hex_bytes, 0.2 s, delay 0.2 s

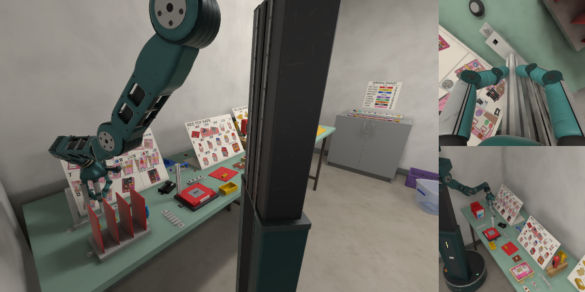R -470 469 670, 0 100 0, -47 0 -88, 13, tips 0 -13 152, 13 8 152, -14 8 152. Base. Camera 559, 0 35 94, 100 -1 0

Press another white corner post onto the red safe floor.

86772473C800800800FFF800800800800800800800800800800800800
